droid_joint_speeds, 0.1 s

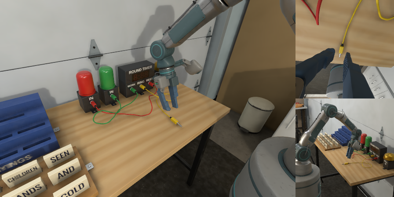R joints -32 36 99 0 65 -160, 436 252 77, -30 -19 -93, 24 -96 13, 29. Torso joints 119. Base. Camera -51 550 471, 79 -28 -55, -31 -95 4

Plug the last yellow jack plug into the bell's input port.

[-0.05, 0.02, 0.13, -0.08, -0.14, -0.17, 0.68, 0.000, 0.000, 0.000, 0.00]
